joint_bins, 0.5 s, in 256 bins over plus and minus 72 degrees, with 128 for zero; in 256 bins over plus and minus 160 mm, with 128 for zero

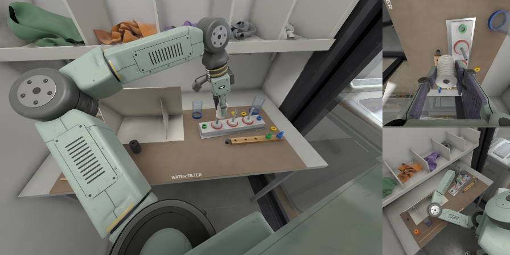R joints -27 114 69 110 55 84 -163, 537 -301 996, -8 -27 -96, 95 -31 1, 36. Torso joints 577. Base. Head -24 47. Camera 229 -32 1306, 62 -28 -73, -41 -91 0

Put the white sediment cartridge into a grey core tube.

166 127 140 99 138 130 121 64 129 128 128 128 128 128
